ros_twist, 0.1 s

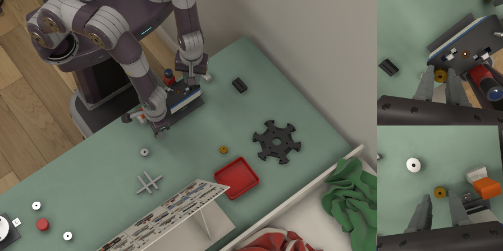R 396 -64 48, -1 -1 -100, -99 17 1, 33. L 341 111 115, 1 -1 -100, -72 -69 0, 24. Base. Camera 1168 -433 1833, -37 23 -90, 58 81 -3

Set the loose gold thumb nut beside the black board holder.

right_twist: {linear: {x: 0.000, y: 0.000, z: 0.000}, angular: {x: 0.00, y: 0.00, z: 0.00}}
right_gripper: {position: 0.033}
left_twist: {linear: {x: 0.000, y: 0.000, z: 0.000}, angular: {x: 0.01, y: 0.01, z: 0.45}}
left_gripper: {position: 0.019}
cmd_vel: {linear: {x: 0.000, y: 0.000}, angular: {z: 0.00}}
